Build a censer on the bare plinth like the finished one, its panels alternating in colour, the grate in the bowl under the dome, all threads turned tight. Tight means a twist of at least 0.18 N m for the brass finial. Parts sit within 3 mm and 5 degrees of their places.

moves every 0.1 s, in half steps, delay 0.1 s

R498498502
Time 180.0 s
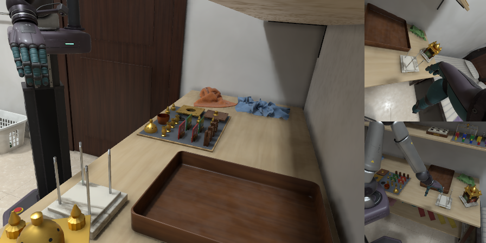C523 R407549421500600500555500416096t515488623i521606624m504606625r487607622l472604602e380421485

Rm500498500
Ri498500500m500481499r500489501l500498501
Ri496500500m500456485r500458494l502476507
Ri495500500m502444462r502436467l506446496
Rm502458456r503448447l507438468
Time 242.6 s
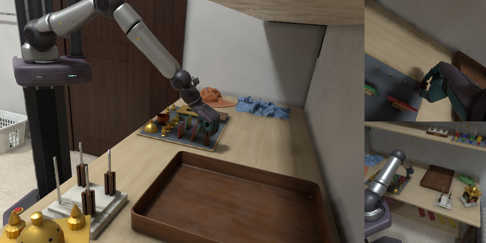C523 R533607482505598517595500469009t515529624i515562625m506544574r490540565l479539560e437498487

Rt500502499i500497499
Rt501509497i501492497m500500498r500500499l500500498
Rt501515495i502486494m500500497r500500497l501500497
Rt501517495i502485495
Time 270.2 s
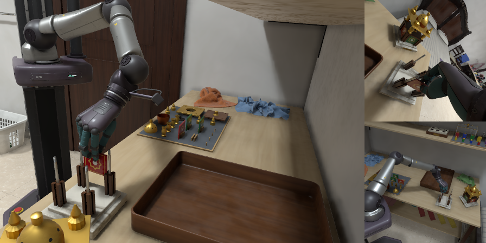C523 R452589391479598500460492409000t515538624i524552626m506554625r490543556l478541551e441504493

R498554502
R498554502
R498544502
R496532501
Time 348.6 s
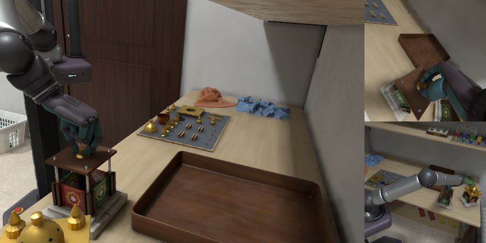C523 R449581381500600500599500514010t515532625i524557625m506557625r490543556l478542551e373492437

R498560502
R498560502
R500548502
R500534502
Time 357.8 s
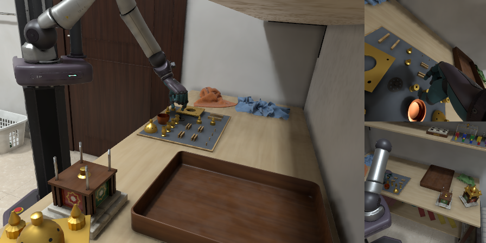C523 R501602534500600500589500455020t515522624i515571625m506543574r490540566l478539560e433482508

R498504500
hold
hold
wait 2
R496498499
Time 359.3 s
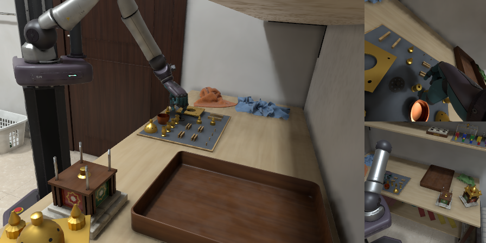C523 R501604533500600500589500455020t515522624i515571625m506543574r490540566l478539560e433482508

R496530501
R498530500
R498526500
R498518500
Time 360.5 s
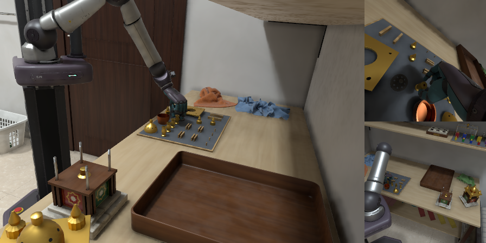C523 R501612534500600500589500455014t515526624i515568625m506543574r490540566l478539560e437488509

Rt500503500i500496500
Rt500503500i500496500
Rt500503500i500496500
Rt500503500i500496500
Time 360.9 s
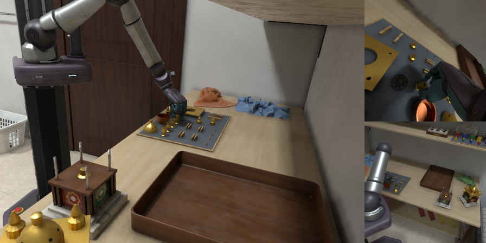C523 R501612534500600500589500455009t515529624i516563625m506543574r490540566l478539560e437488509

Rt499498500i500495500
Rt500502499i500497499
Rt500507498i501493497m500500498r500500498l501500498
Rt501513497i501491497m500500497r500500497
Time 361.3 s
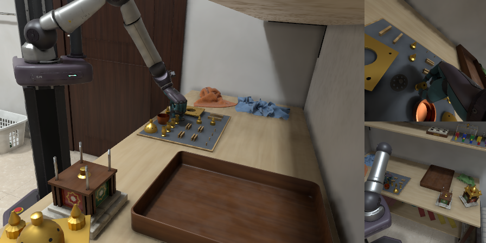C523 R501612534500600500589500455008t515529624i516560625m506543574r490540566l479539559e437488509

Rl501500497
Rm500500497r500500497l501500497
Ri502490497m500500497r500500497
R496496501m500500497l500500498
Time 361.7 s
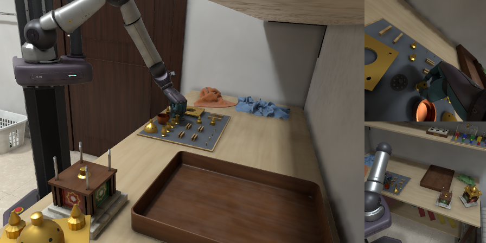C523 R501612534500600500589500455006t515531624i515561625m506544570r490540562l479539556e437488509

R496482501m500500497r500500497l500500498
R498468500
R498456500t502510497m500500497r500501497l500501498
R498456500
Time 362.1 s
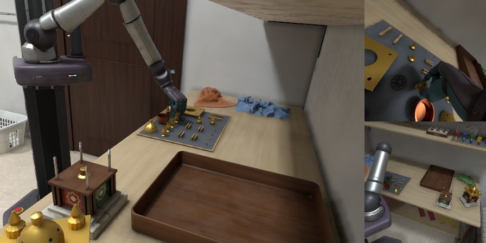C523 R501609534500600500589500455006t515531624i516561625m506544567r490540559l479539554e436486509

R498468500m500500497r500501498l500501498
hold
hold
Rm500501498r499501499l500501499
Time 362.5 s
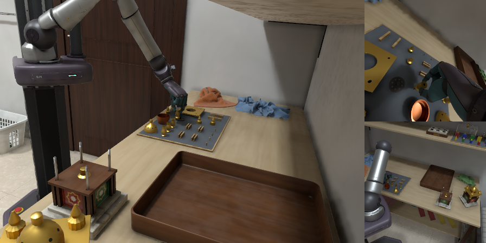C523 R501604534500600500589500455006t515531624i516561625m507544564r490541557l478541552e433482508

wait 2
R496476499t502510498r500502499
R491456493
R475442469
R457442442
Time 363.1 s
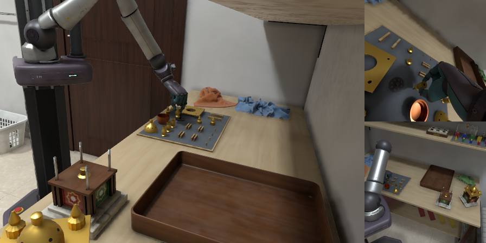C523 R501600533500600500589500455007t515531624i516561625m507545562r490543556l478542551e430478507

R441450412500502500500
R432458395
R429466383500504500500
R428468379
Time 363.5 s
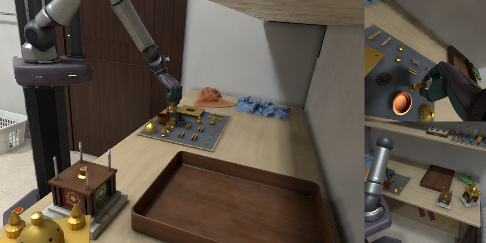C523 R492592519500600500589500454007t515531624i516561625m507545562r490543556l478542551e420468500

R432468376500504500500
R434468376
R437470374500504500500
R441470373
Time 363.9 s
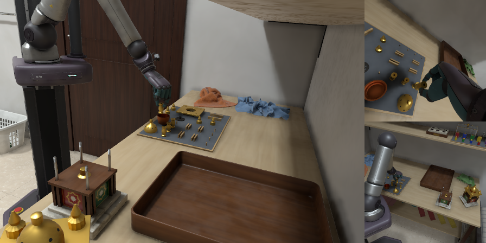C523 R482588501501600500588500453007t515531624i516561625m507545562r490543556l478542551e411462495

R445470371
R449468370498502500500
R453468367498504500500
R455470367500506500500
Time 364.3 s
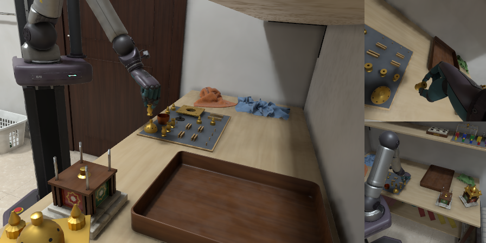C523 R474583480501600500588500452007t515531624i516561625m507545562r490543556l478542551e400457489

R459470367500508500500
R462468364500510500500
R468468363500510500500t503510497
R470468365500510498500
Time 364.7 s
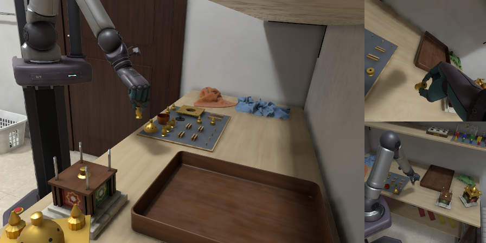C523 R466578455500600500585500448007t515531624i516561625m507545562r490543556l478542551e393455487

R476468364500510498500
R476470362498512498500
R482470361498512500500
R484470361498512500500
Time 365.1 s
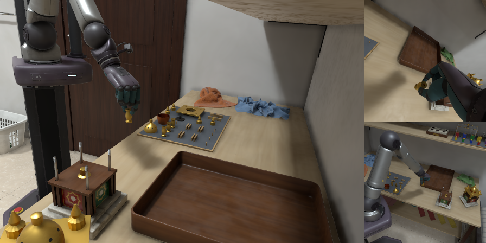C523 R463574435501600500582499443007t517531624i516561625m507545562r490543556l478542551e395456487

R488468360500510500500e541532474
R490470360500510498500e539538464
R494470361500510498500e538544458
R497472365500510498500
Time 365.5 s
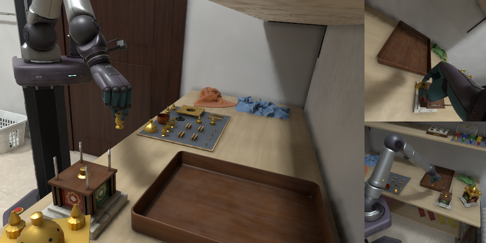C523 R461569409501600500578499438007t517531624i516561625m507545562r490543556l478542551e403462481

R497482381500510500500
R498496405498508500500t500510497
R497516440
R499528468
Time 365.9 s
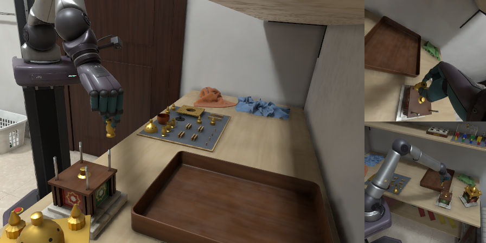C523 R462566390501600500575499434007t517531624i516561625m507545562r490543556l478542551e407470474

R498526488
R497516496
R498504500500500498500
hold
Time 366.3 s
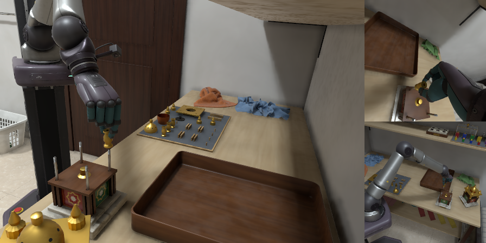C523 R462570387501600500575499434007t516531624i516561625m507545562r490543556l478542551e408471471

hold
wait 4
R498500500
R498502500500500502500
R500506500
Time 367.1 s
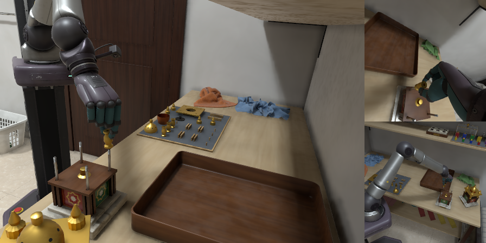C523 R462571387502600500575499434007t516531624i516561625m507545562r490543556l478542551e407471471

R500508500
R498510500
R498510500
R496510501
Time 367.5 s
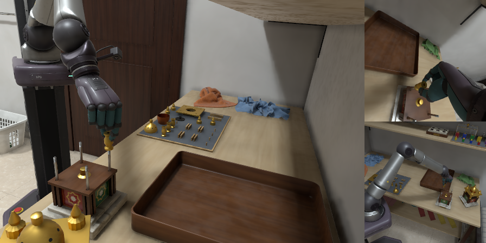C523 R462572387501600500575499434007t516531624i516561625m507545562r490543556l478542551e408472471

R498510500
R498508500
hold
hold
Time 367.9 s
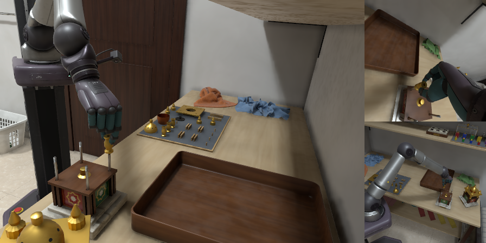C523 R462574387501600500575500434007t516531624i516561625m507545562r490543556l478542551e408473470

hold
R496508501
R496518501
R496534501
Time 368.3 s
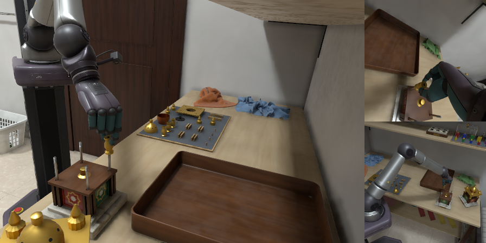C523 R462575387501600500575499434007t516531624i516561625m507545562r490543556l478542551e408473469

R498544500
R498552502
R498554500
R496542501
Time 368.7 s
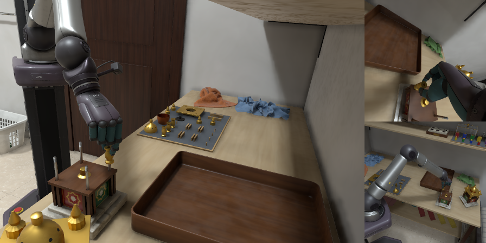C523 R462584387501600500575499434007t516531624i516561625m507545562r490543556l478542551e408477465

R496530501
hold
hold
hold
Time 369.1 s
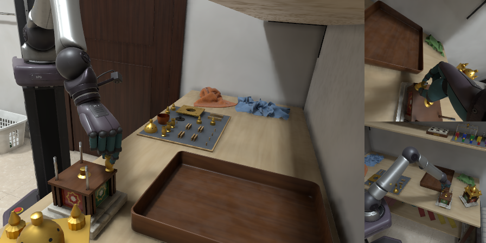C523 R462587387501600500575499434007t516531624i516561625m507545562r490543556l478542551e408479463

R498500500t501508498i501492498
Rt500503499i500497499
Rt500499500i500501500
Rt500497500i500503500
Rt500495500i500505500
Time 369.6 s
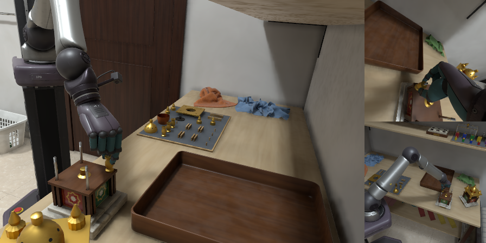C523 R462587387501600500575499434008t516530624i516561625m507545562r490543556l478542551e408479463

Rt499493500i499508500m500499505r500498504l500499504
Rt499497500i499506500m500499506r500499503l500499503
Rm500501507r500498507l501498506
Rm500500506r500499504l500499503
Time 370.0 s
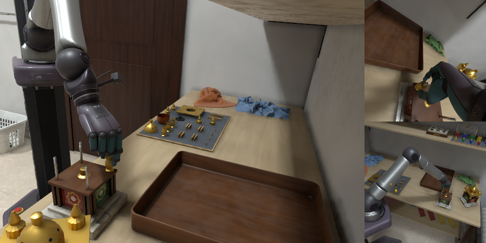C523 R462588387501600500575499434018t516524624i515569625m507544566r490542559l478541554e408479463

Rm500500505r500500504l500500503
Rm500499504r500500502l500500502
Rr500500502
Rr500500502
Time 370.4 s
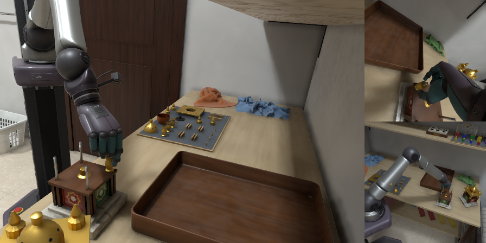C523 R462588387501600500575499434017t515524624i515570625m507543574r490541564l478540558e408479463

Rr500500502l501500501
Rr500499501
R496488501r500499501e510498511
R496468501e511490521
R498436502e509476535
R499406506
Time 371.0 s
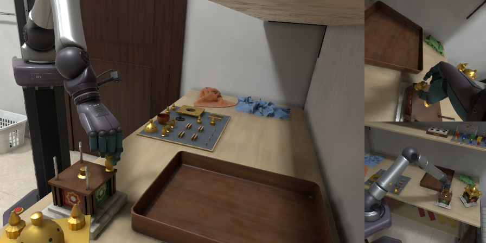C523 R462586387501600500575499434017t515524624i515570625m507543574r490540566l479540559e409478464

R503396524500498500500
R509408551500492500500
R518442582500486500500t500499500
R525478605500482500500
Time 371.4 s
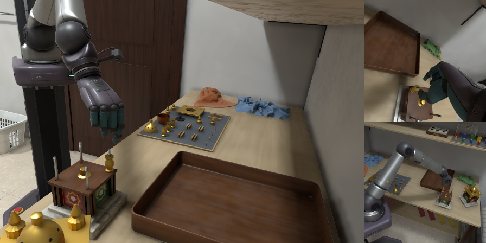C523 R463570392501600500576499435017t515524624i515570625m507543574r490540566l479540559e407469475

R530508621500478502500
R531524629500478502500
R531530633500478500500i500501500
R531532633500478500500
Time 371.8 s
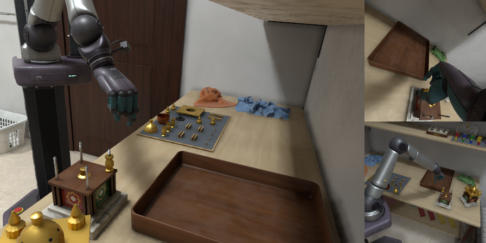C523 R468570408500600500582500443018t515524624i515570625m507543574r490540566l479540559e405464480

R531530633500478500500t500499500e491484522
R531530633500478500500e497488519
R533530633502478500500e495492511
R531532631502480500500
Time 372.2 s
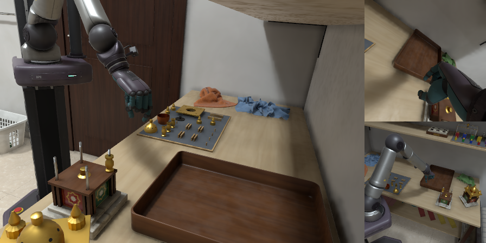C523 R474576433500600499590499455019t515523624i515571626m507543574r490540566l479540559e403460484

R531532631502480500500
R531530631500480500500
R531530633500478500500
R531530633500476500500
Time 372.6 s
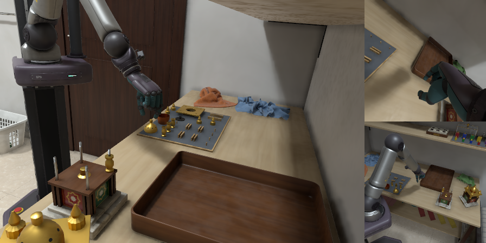C523 R480581455500600500594500466019t515523624i515571626m507543574r490540566l479540559e402461483

R531530633500476500500
R531530631500476500500e525526478
R533530633500478500500e534530485
R531532631502478500500e542532494
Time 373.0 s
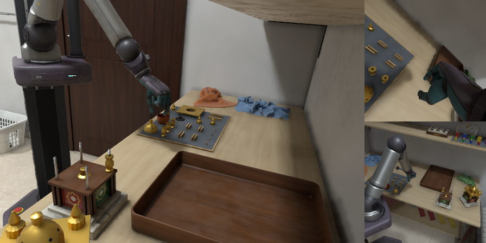C523 R485586474500600499597500478019t515523624i515571626m507543574r490540566l479540559e404463481

R533530631502478500500
R531530633502476498500
R531530633500476498500
R531530633500478498500
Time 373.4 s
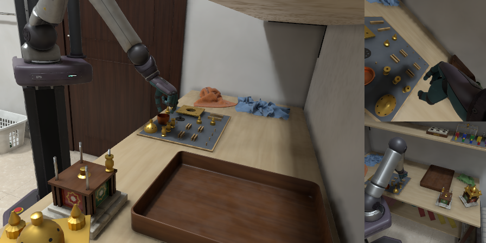C523 R490591495500600500600500490019t515523624i515571626m507543574r490540566l479540559e412468481

R530532623500480500500
R526538607500482500500
R517542578500486500500
R511544545
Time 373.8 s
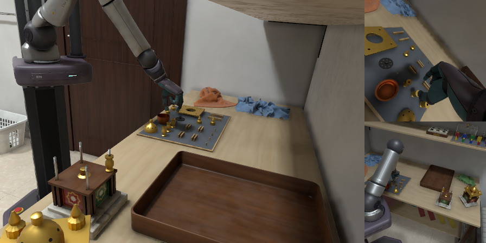C523 R496597516500600500600500502019t515523624i515571626m507543574r490540566l479540559e421474487

R503538520e527544480
hold
hold
hold
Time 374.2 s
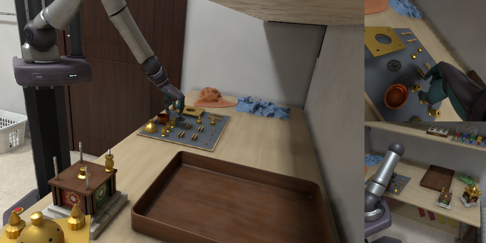C523 R497604522500600500600500506019t515523624i515571626m507543574r490540566l479540559e427481486

hold
hold
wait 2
R498508500
R496518501
